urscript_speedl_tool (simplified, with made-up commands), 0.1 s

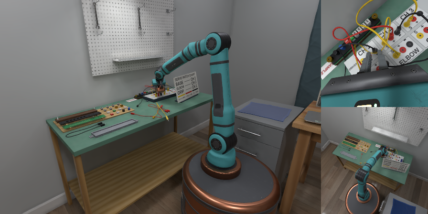R -37 421 1633, -16 78 60, 97 2 24, 19. Base. Camera 1252, -1 34 94, 100 2 0

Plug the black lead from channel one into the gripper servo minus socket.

speedl(in_tool([0.044, 0.019, -0.223, 0.15, 0.26, 0.01]), a=5)
rq_move(211)
set_base([0.000, 0.000, 0.00])
